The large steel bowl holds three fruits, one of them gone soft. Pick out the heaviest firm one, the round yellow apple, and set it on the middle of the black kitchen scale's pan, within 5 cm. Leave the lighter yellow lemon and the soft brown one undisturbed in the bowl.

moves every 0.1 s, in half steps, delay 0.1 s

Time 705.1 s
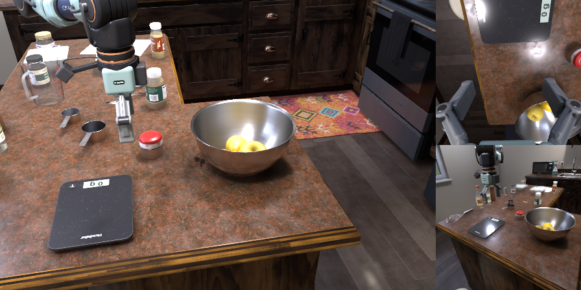C532 R454595416500600500482500598096e403544473

hold
R507496505500502500500
R518492515501506497500
R534486527501514495500
R544482537502522492500
R555476542501528490500
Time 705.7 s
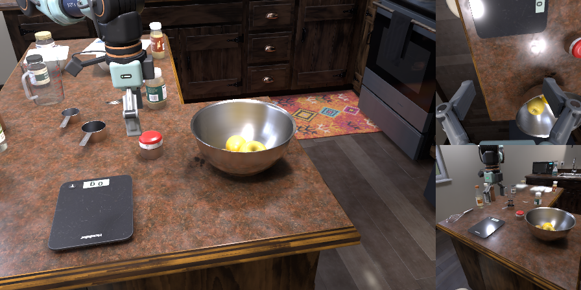C532 R459593420503600500490500599096e404544474

R559476547502530487500
R563474549504532486500
R564474551504534486500
R566472550502534487500
R564474551502534487500
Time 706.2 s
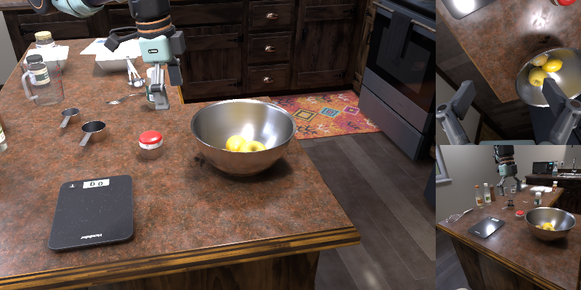C532 R476586433514599499519498598096e409544479

R564472551504534486500
R564474551504532486500
R565474548504532486500
R564474551503534485500
R562474547502532487500
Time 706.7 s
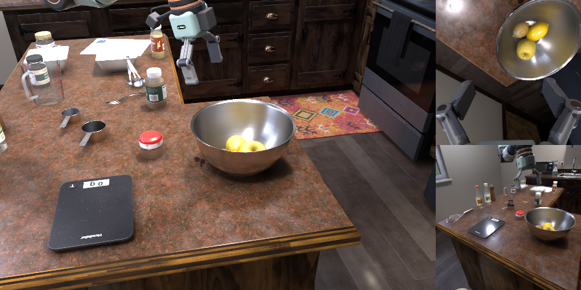C532 R494579446525597495548492587096e415543485

R559476547502530487500
R554480541503526489500
R541484534501522490500
R532488523500516493500
R523494519
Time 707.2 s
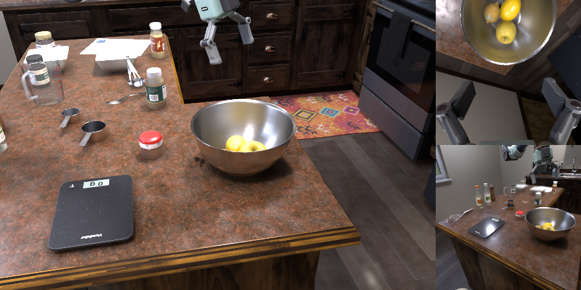C532 R508573458533594489568485572096e421540492

R515496510501504497500
hold
R500500500500500500500
hold
hold
R500504500
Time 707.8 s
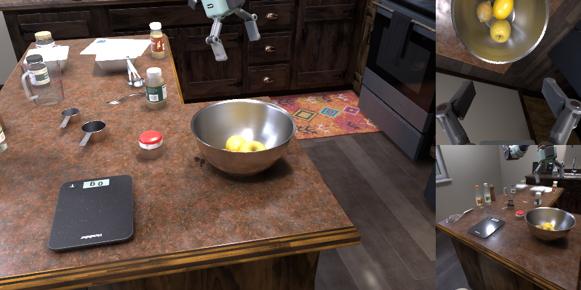C532 R510573459533594489569484571096e422540493

R500512500e500512500
R500524500e500526500
R499536498e500538500
R500546500e500542500
R500552500e498544501
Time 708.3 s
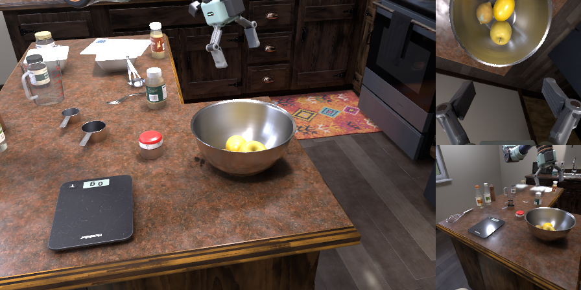C532 R510579459533594489569484571096e422547493

R500548500e498542501
R500542500e500542500
R500540500e500542500
R500540500e500542500
R500542500e500542500
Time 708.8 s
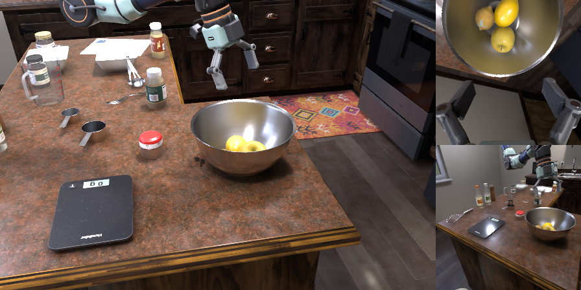C532 R510592459533594489569484571096e422558493

R500542500e500542500
R500542500e500542500
R500540500e500542500
R500540500e500542500
R500542500e500542500
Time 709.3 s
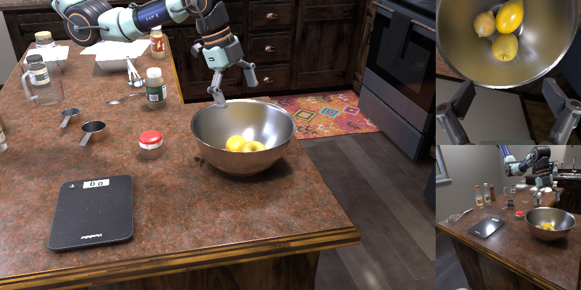C532 R510603459533594489569484571096e422570493

R500542500e500542500
R500540500e500542500
R500534500e502542499
R500524500e502534499
R500510500e502518499
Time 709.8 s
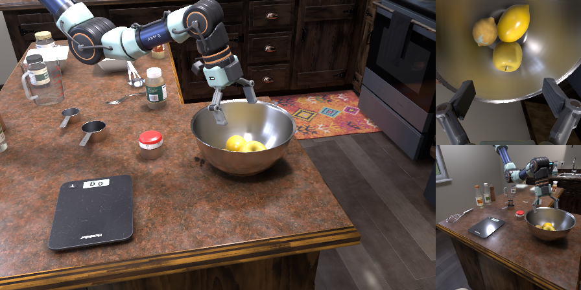C532 R510613459533594489569484571096e422579493

hold
hold
hold
hold
R505518497
R511536496
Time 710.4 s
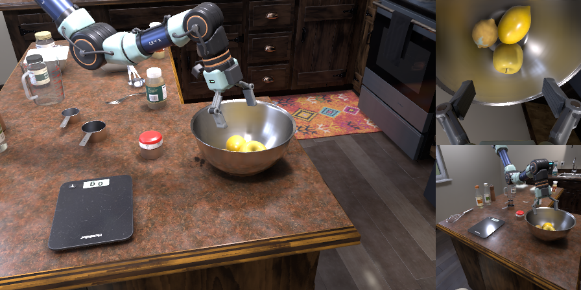C532 R510614459533594489569484571096e422581493

R519556493
R526570492
R525574490
R523570491
R519560493
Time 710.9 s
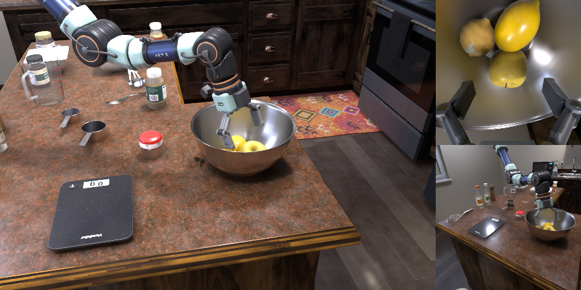C532 R516631457533594489569484571096e426577491

R518548494
R512534497
R508522498
hold
R502502499
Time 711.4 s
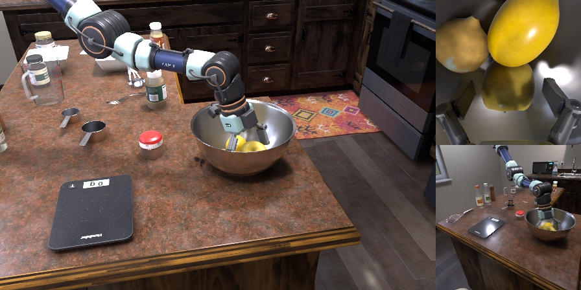C532 R519641456533594489569484571096e430572490

R500502500
R500502500500500500468
hold
hold
hold
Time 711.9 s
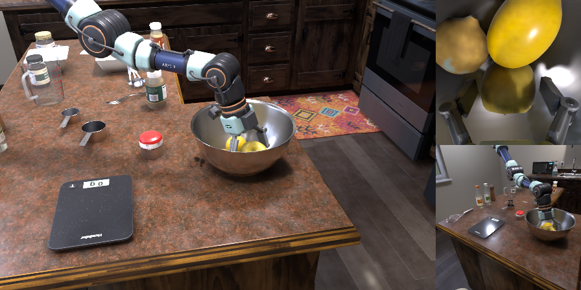C532 R519641456533594489569484571078e430572490

hold
R500500500
hold
hold
R500484500
R500464500
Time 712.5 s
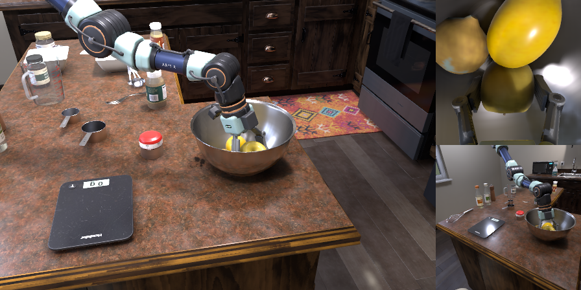C532 R519641456533594489569484571071e430572490

R502446499
R502434499
R499420498500506500500
R495412496497512499500
R488412491496518500500
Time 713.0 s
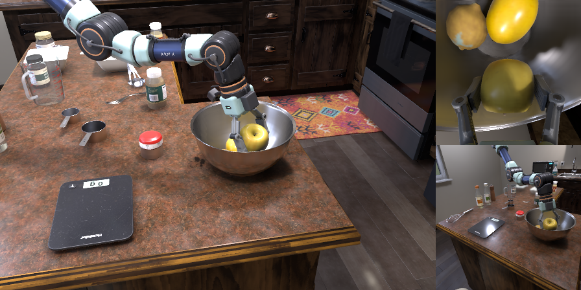C532 R519624456533593487571484569071e428575491

R479416487493526500500
R467424482491530501500
R455434478491532501500
R444448470492534502500
R437464467492532502500
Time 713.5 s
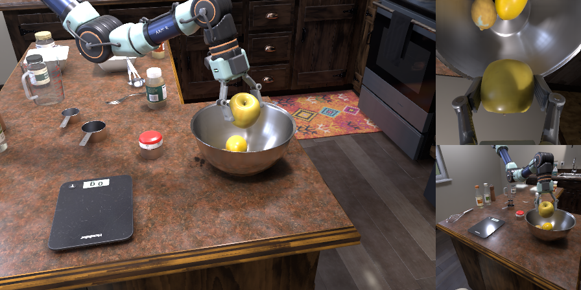C532 R511605452530592475584487552071e427577492

R431478464492532502500
R427492461492532502500
R424502461491532505500
R424508461491534505500
R425516462491534505500
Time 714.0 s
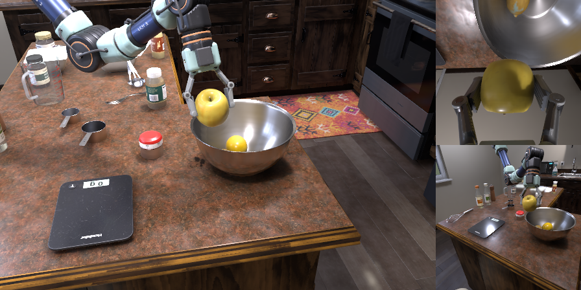C532 R493600442519590461596491527071e420583492

R425520462491532505500
R426520464493532504500
R425518462493534504500
R428518463492532507500
R425520462492532507500
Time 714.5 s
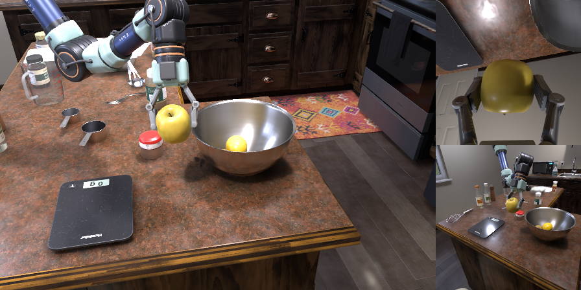C532 R473604433503588452600495497071e411589491

R425520462494532506500
R423520463495532507500
R426518464495532507500
R424520465495534507500
R427524466495532507500
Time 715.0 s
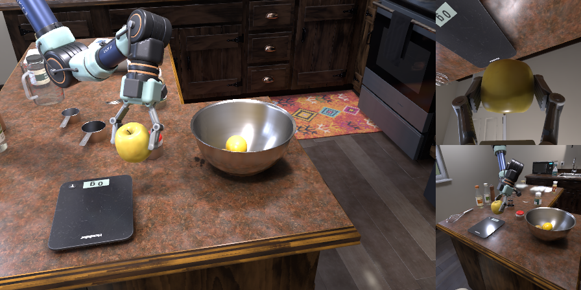C532 R450610422481585450594501465071e403593489

R430528467496532509500
R436538470496532509500
R443550473496532509500
R453564479497528506500
R463572484499522505500
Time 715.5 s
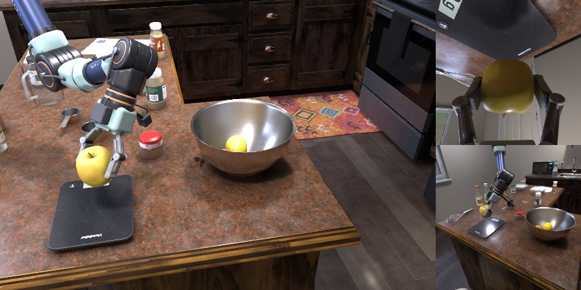C532 R433621414460581456579506439071e399594487

R477568492498514504500
R491556496498508501500
R497542499
R500526500
R501512502
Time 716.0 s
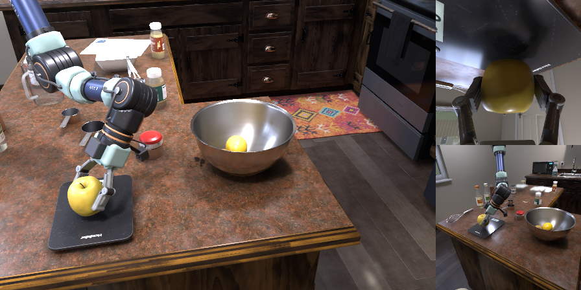C532 R428636412454579460572507431071e398594486

hold
hold
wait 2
R502502499
R502506499
R500510500
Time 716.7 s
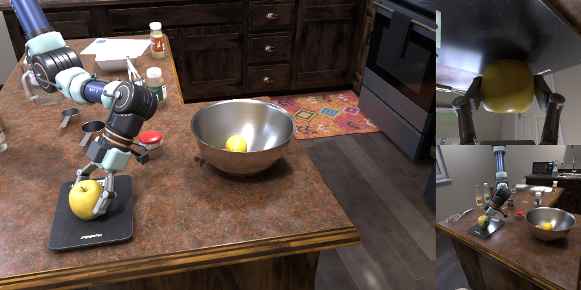C532 R428638412454579460572507431071e398594486

R500510500
R500510500
R500498500
hold
hold
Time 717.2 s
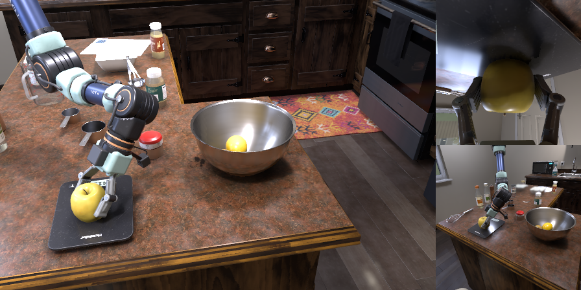C532 R428639412455579459573507432071e398594487

hold
hold
hold
R500500500500500500524
hold
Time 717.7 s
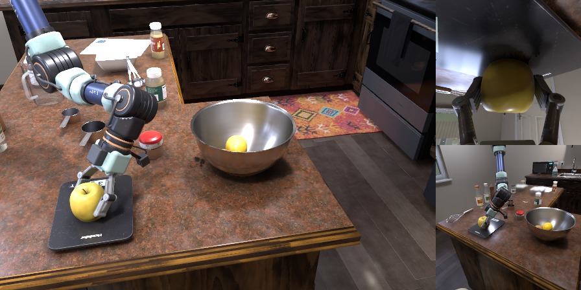C532 R428639412455579460573507431071e398594487

hold
hold
hold
hold
hold
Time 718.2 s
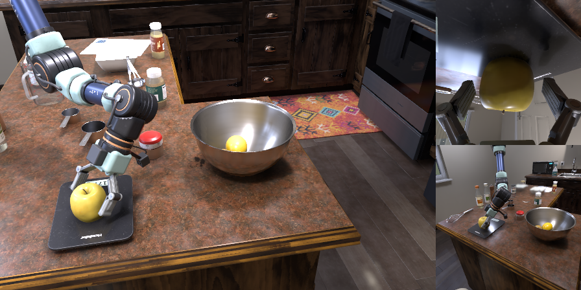C532 R428639412455579460573507431095e398594487

R505492504
R509480508
R512460509
R511440507
R507430505
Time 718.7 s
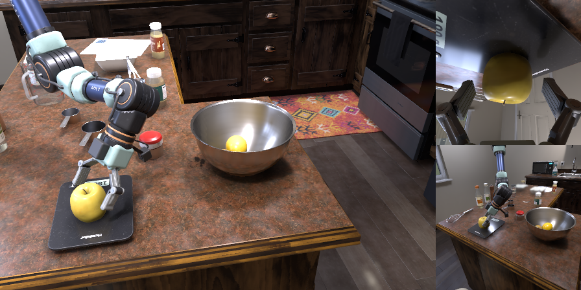C532 R430635414455579460573507431095e398594487

R504432502
R501446502
R500462500
R500480500
hold
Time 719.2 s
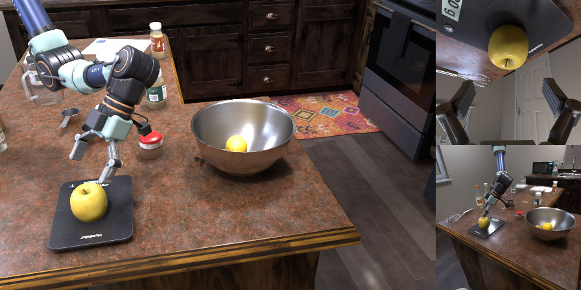C532 R431619415455580460573506432095e401592485

hold
hold
hold
hold
hold
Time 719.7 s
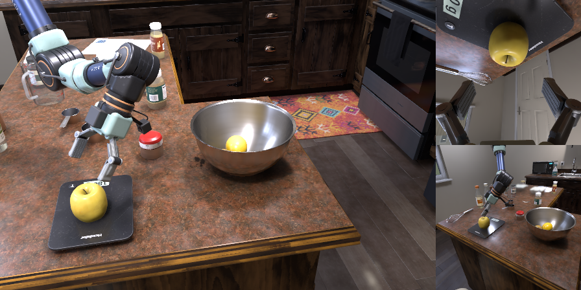C532 R431618415455579460573507431095e401592485

hold
hold
hold
hold
hold
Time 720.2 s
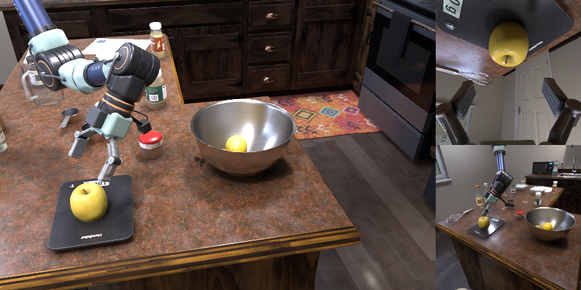C532 R431618415454579460572507431095e401592485

done
